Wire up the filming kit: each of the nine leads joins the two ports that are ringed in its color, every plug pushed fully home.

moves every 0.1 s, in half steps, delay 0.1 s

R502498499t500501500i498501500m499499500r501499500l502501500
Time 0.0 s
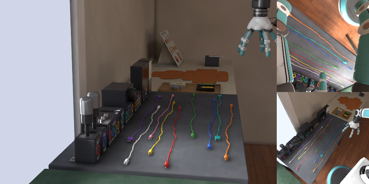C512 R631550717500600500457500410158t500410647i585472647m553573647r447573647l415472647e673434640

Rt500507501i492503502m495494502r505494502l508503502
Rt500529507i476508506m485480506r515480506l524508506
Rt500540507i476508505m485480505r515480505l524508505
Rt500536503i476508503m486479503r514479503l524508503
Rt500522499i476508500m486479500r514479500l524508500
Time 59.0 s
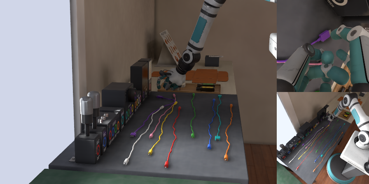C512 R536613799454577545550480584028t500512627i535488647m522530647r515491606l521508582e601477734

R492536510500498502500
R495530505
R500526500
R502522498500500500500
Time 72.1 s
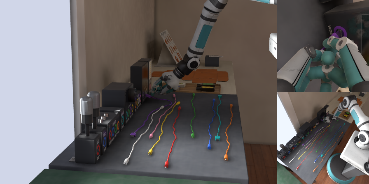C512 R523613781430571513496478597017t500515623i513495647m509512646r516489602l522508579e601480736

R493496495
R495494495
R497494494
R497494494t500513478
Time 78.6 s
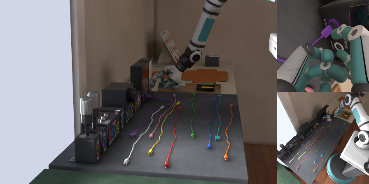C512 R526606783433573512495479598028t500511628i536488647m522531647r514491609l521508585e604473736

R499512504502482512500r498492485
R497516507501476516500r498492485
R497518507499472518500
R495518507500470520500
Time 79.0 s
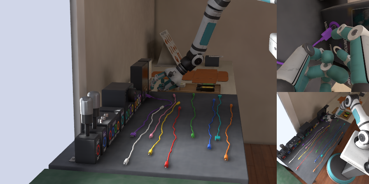C512 R525609784425566502482477596028t500511628i536488647m522531647r514492608l521508584e607483742

R493520505500472520500
R493520503499476518500
R490520502498482513500
R487520498497490507500
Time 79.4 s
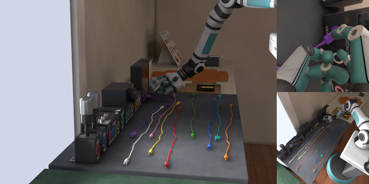C512 R523613785418556487468474591028t500511628i537488647m522531647r514492608l521508583e609494746

R485520495499496504500
R485518495
R491510496r498491486
hold
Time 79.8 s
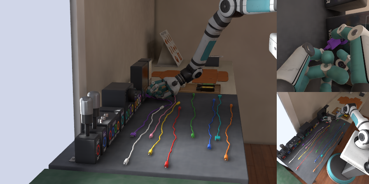C512 R520618784417553483465474590028t500511628i537488647m522531647r515492607l521508583e608504746

hold
hold
Ri489504501m493490501
hold
Ri488504500m493489499
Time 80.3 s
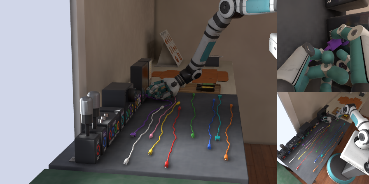C512 R520618784417553483465474590025t500512628i532490647m520528648r515492607l521508583e608504745

Ri491503499m495493499
Ri493502499m496494498
Ri491504497m496492497
Rt500516475i491506496m496490496
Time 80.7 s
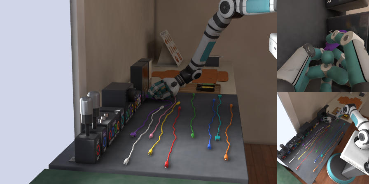C512 R519618784417553483465474590020t500512627i523491647m513521647r515491607l521508583e608504745

Ri492508496m498488496
Ri501501500m501499500
Ri505498502m502505502
Rt500516473i506497502
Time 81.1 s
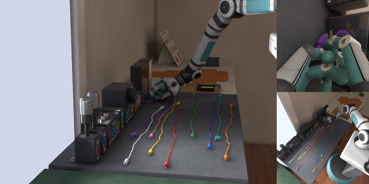C512 R519618784417553483465474590015t500512627i516496644m511512644r515491607l521508583e608504745

Ri504497502m502505502
R504498499
R512500500t500516476
R520502500502502498500
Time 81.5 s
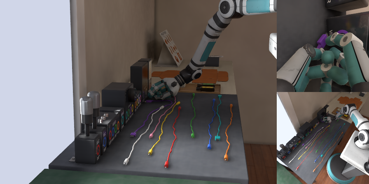C512 R520618785417553483465474590018t500512626i521493647m513518646r515491606l521508582e608504746

R520498496502510491500
R517492491502516487500t500515475
R513484483501520484500t500515474
R513482481503524481500t500515473
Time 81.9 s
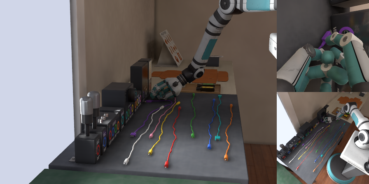C512 R524618784419558490471475592019t500513627i521493647m513518647r515491606l521508582e607494744

R512480479502526479500
R514482479500526478500t500515476
R513482481498524480500
R509484484499520484500
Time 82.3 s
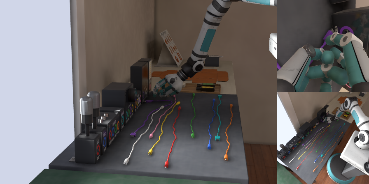C512 R527615780429570505485478596019t500513626i521493647m513518647r515491606l521508582e604481738

R508488488500516488500t500515475
R506492491498510490500t500515474
hold
R502496498500502498500
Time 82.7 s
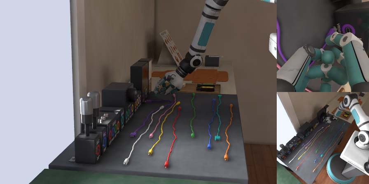C512 R528613779436576511493480598019t500513626i521493647m513518647r515491606l521508582e602476736

Rt500515476
hold
Ri511497500m507510500
Rt500515475
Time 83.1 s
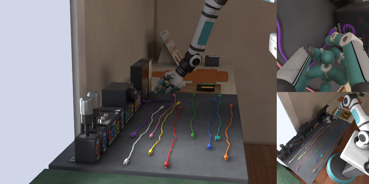C512 R528613778437577512494480598020t500513626i521493647m514518647r515491606l522508582e602476735

Rt500515474i512496500m507510500
hold
hold
Rt500515476
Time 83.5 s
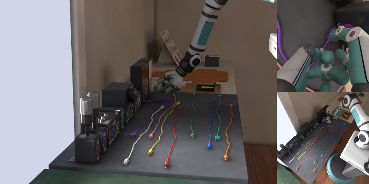C512 R528613778437576512494480598029t500513626i535489647m522530647r515490605l522508582e602476735

hold
hold
Rt500515475
Rt500515474
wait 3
R512480498
R525462501
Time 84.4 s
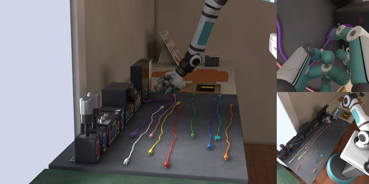C512 R528613778437577512494480598029t500513626i535489647m522530647r516490605l522508581e602476735

R538452519499500496500
R546452536498500490500
R542460541498500490500
R531472535499500492500
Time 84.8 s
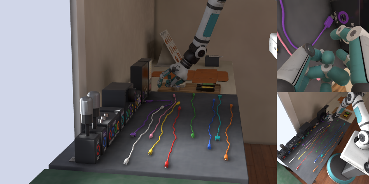C512 R538603785440580511493481598029t500513626i535489647m522530647r516490605l522508581e609466736

R518486519
R507494507
hold
hold
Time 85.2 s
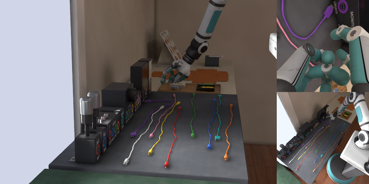C512 R540601788442581511493482598029t500513626i535489647m522530647r516490605l522508581e611465737

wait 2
Rt500483518i492503500m495493500r493498510
Rt500476515
Rt500476514r493499510
Rt500477507r497501508
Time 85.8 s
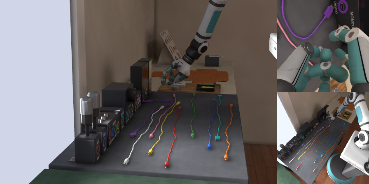C512 R540601787442581511493482598016t500501638i530490647m519525647r511489614l521507587e611465737

R502498498r498501508
Rr498501507
Rt500496501r498502507
Rt500498501r498503507
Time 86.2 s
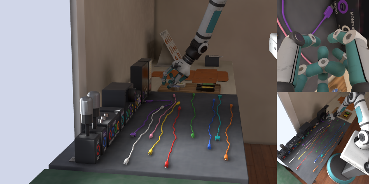C512 R540601787442581511493482598025t500479645i527491647m517523647r507490624l520506592e611465737

Rt500498502r499503506
hold
hold
Rt500519497r505493488
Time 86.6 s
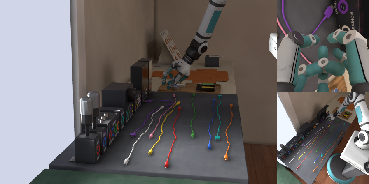C512 R540601787442581511493482598024t500476647i527491647m517523647r505494631l520506593e611465737

Rt500528487r507490485
Rt500534475r506491486
Rt500531468r503494488
Rt500526470r501494489
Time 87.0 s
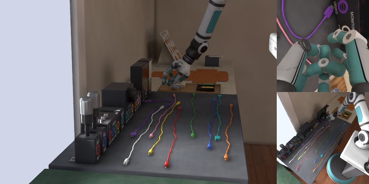C512 R540601787442581511493482598017t500503634i527491647m517523647r514488617l521506590e611465737

Rt500523472r499494489
Rt500522468r498493488
Rt500519471r498493488
Rt500518474r498493487
Rt500518474r498493487
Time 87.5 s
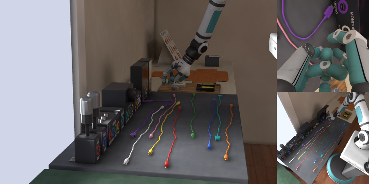C512 R540601787442581511493482598021t500510629i527491647m517523647r514490611l521507586e611465737

Rr498493486
Rt500518473r499492486
Rt500517472i508497500m505507500r499492485
Rt500517471
Rr498492485
Rt500517475r498492485
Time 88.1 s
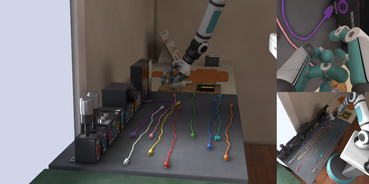C512 R540601787442581511493482598026t500511627i533489647m521528647r514491608l521508584e611465737

Rt500517475
hold
hold
Rt500516473
Rt500516472
Rr498492486
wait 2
R491508496500494500500
R478518494500488502500
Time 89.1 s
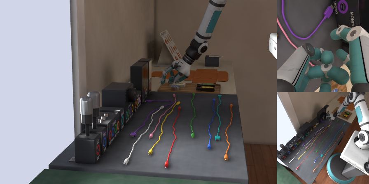C512 R539601787442581510492482598028t500512627i535489647m522530647r514491606l521508582e610466737

R466530492501482504500
R460536493501478506500
R456538492501478506500
R456538492501478506500
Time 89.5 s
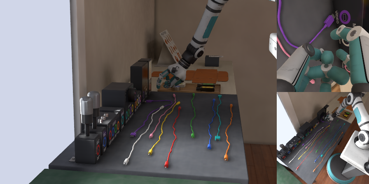C512 R531609786439579502479481596028t500512627i535488647m522530647r515491606l522508582e606477739

R462536491501480506500
R470534491499484504500
R479530496499490504500
R487528496500494502500
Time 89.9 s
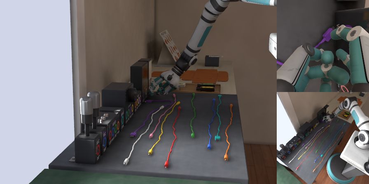C512 R524616784437577494467481592028t500512627i535488647m522530647r515491606l522508582e604486740

R496526499
R500522498
R502514500500500502500
hold
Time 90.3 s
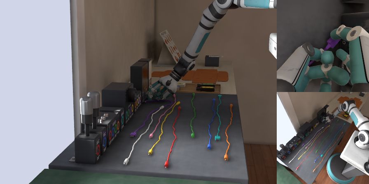C512 R522623784436577492465480592028t500512627i535488647m522530647r515491606l522508582e603494741

hold
hold
Ri498501500m499498500
Ri488504500m493490500
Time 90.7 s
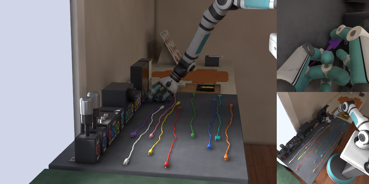C512 R522623784436576492465480591028t500512627i535488647m522530647r515491606l522508582e603494741

hold
Ri489504499m493491499
Ri492503499m495493499
R502498498i489504498m493490498
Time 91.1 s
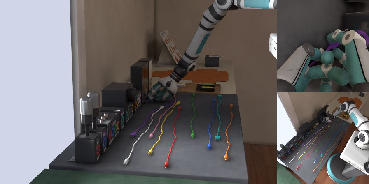C512 R522623784436576492465480591021t500512626i525491648m515522647r515490605l522508582e603494741

Ri487506496m493487497
Rt500516475i485508494m493485495
Ri485510492m494484493
Ri487512492m496484492
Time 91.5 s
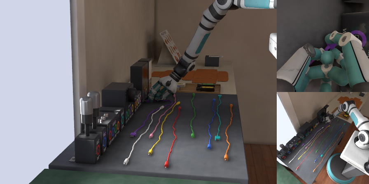C512 R521622784436576492465480591020t500513626i521491648m512520648r515490605l522508581e603494741

R506506497500500498500t500515475i491514492m501486493
hold
hold
R505490495500504500500
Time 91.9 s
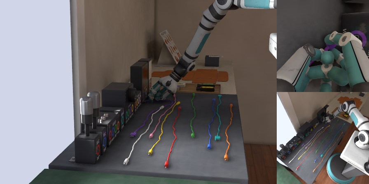C512 R522622784436576492465480591020t500513626i521491647m512520647r515490605l522508581e603494741

R507478493500510500500
R508470490500520502500
R512470486501528504500
R511472484501530506500
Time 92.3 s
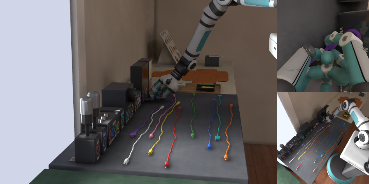C512 R523619783435576497472480594019t500513626i520491646m510519646r515490605l522508581e603488740

R513476481501528506500
R521482480501520504500
R527488481500512502500
R518494488500506500500
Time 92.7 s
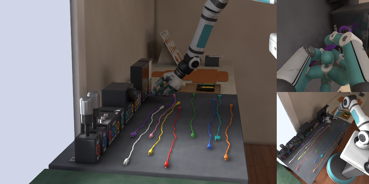C512 R526614779433573511493478597019t500513625i520491646m510519646r515490605l522508581e602478736

hold
hold
hold
hold
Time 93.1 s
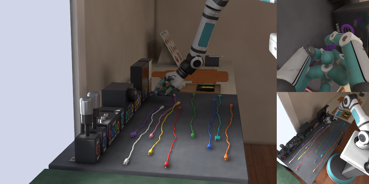C512 R528614779433573512495479598019t500513626i520491646m510519646r515490605l522508581e602477736

R490498500500506500500
R478498500500512500500
R473498499500514500500
R476498501500512500500
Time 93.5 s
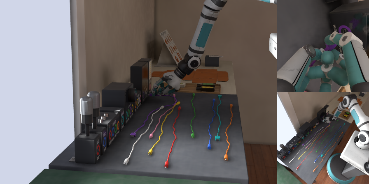C512 R524614779434573517501479598019t500513625i520491646m510519646r515490605l522508581e600478734

R482498499500508500500
R488498500
R492498501
R494498501
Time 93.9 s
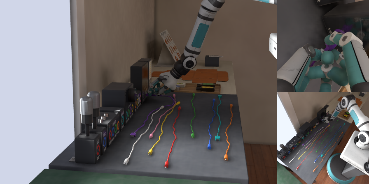C512 R520614779435574519505479598020t500513626i520491646m510519646r515490605l522508581e598479733

R495496497
hold
R500498500
R499500504
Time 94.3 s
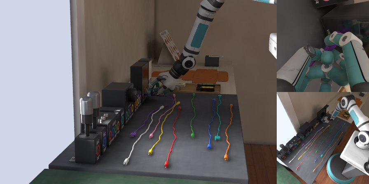C512 R520614779435574519505479598020t500513625i520492646m510520646r515490604l522508581e598479732

R498498502
R498496498
hold
R496496499
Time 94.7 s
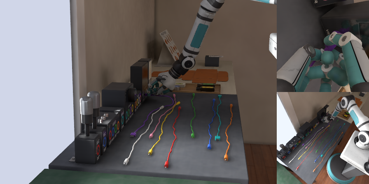C512 R519614780435574519505479598019t500513625i519491646m509519646r515490604l522508581e598480732

R484494501
R474492503
R478494504
hold
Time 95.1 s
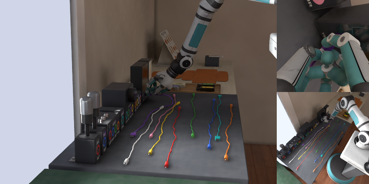C512 R516613780435574519505479598019t500513625i513491643m507520645r515490604l522508581e597480732

R500500500
R504500499
hold
hold
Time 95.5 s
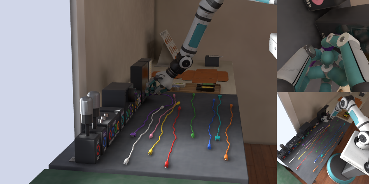C512 R516613780435573519505479598019t500513625i513491643m508520646r515490604l522508580e597480732

Ri510497499m507509500
Rm506508499
Ri510497499m506508499
Rt500514475i510498498m508509499
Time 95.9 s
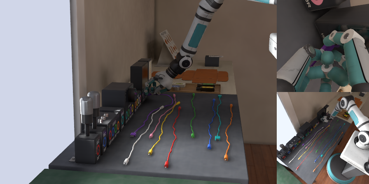C512 R516613780435573519505479598025t500514625i522488642m513526645r515490604l522508580e597480732

Ri514498502m506504501
Ri510500504m505501502
Rt500515477i505501505m502498502
Ri503504504
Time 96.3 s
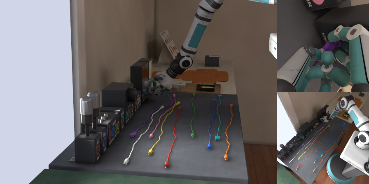C512 R516613780435573519505479598029t500514625i531487644m520530646r515489604l522508580e597480732

Ri504506504
Rt500514475i506507503
Ri509506503
Ri511504502
